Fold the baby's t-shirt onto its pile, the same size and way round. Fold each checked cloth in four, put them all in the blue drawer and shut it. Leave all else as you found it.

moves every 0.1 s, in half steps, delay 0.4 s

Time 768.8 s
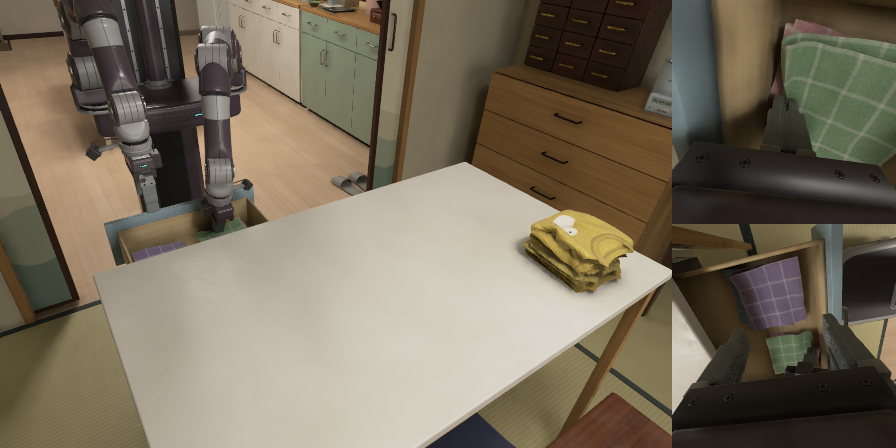C534 R392646487500600500447500585085e366538526 L422689522483595527550532420008e426578546

L500498500500500500505
hold
L500496500
L502490500
L502482498498500500500
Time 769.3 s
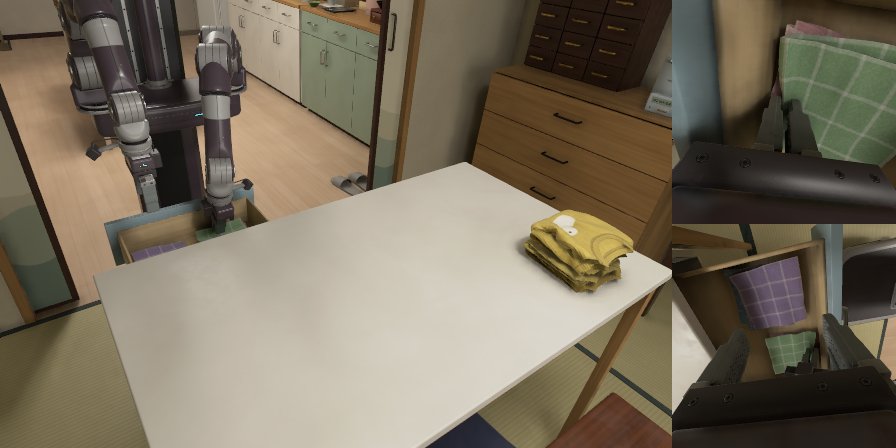C534 R392646487500600500447500585085e366538526 L422689522483595528550532420015e426578546

L502480496
L504480496498500498500
L504480496
L502480496498500498500
L502480496
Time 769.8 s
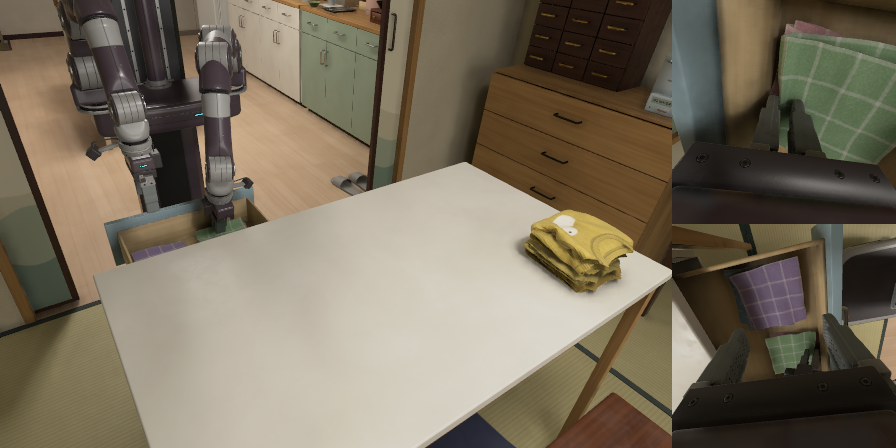C534 R392646487500600500447500585085e366538526 L422687521483595527550532419015e426576546

L504480496496500498506
L510474492492500496500
L516468486490500494506
L518468484488500492500
L520466482488500492506
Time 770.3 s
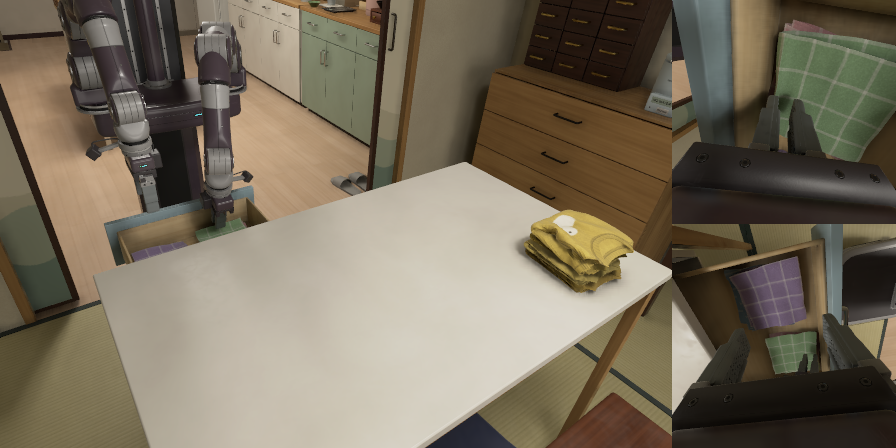C534 R392646487500600500447500585085e366538526 L423682520484595525550530419015e426572547

L518466482488500492500
L518466482488502492507
L518466484488502492500
L518468484488500492500
L510480490
